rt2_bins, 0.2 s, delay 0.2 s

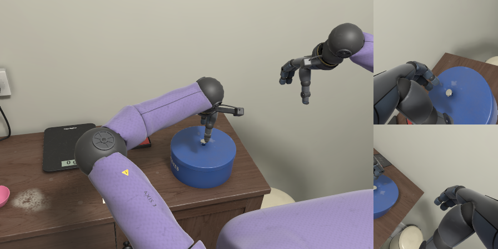R 562 -121 318, 0 0 -100, 100 0 0, 83, tips 17 -11 104, 26 92 107, 7 92 107. L 608 94 187, 1 0 -100, -95 30 -1, 59, tips 17 -3 105, 26 -77 106, 7 -77 106. Camera -135 405 784, 76 -26 -59, -27 -96 6

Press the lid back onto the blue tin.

0 128 128 128 128 128 128 0 128 128 128 128 128 128 128 128 128 125 129 131 128 128 128 74 128 128 128 128 128 128 128 128 128
